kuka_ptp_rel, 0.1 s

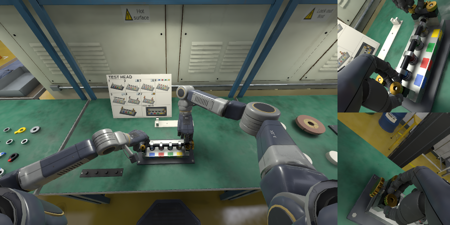R joints 14 74 -93 54 103 -106 -138, 451 -104 124, 0 0 -100, -100 -1 0, 23, tips 15 28 125, 23 66 125, 6 66 126, -10 40 66, -21 39 60. L joints 69 61 -111 119 42 -52 21, 393 125 123, 0 0 -100, -77 63 0, 19, tips 14 -28 124, 23 -63 125, 6 -63 125, -10 -43 56, -22 -42 51. Torso joints 651. Base. Camera 112 0 710, 66 -1 -75, -2 -100 0

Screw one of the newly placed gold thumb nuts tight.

R: PTP_REL {A1 2.36, A2 -1.12, A3 1.64, A4 0.83, A5 0.90, A6 1.99, A7 6.18}
R: GRIP(5.5)
R: SET_thumb({thumb_x 1.0, thumb_y 13.4, thumb_z -3.9})
R: SET_index({index_x -1.0, index_y -6.2, index_z -2.0})
R: SET_middle({middle_x 0.0, middle_y -6.7, middle_z -1.8})
R: SET_ring({ring_x 0.0, ring_y 0.0, ring_z -2.0})
R: SET_little({little_x -0.1, little_y -0.3, little_z -1.6})
L: PTP_REL {A1 -1.62, A2 3.80, A3 -0.04, A4 -2.07, A5 7.97, A6 4.00, A7 -7.34}
L: GRIP(4.1)
L: SET_thumb({thumb_x -0.1, thumb_y -2.7, thumb_z -0.9})
L: SET_index({index_x 0.2, index_y 1.2, index_z 0.0})
L: SET_middle({middle_x 0.0, middle_y 1.1, middle_z -0.5})
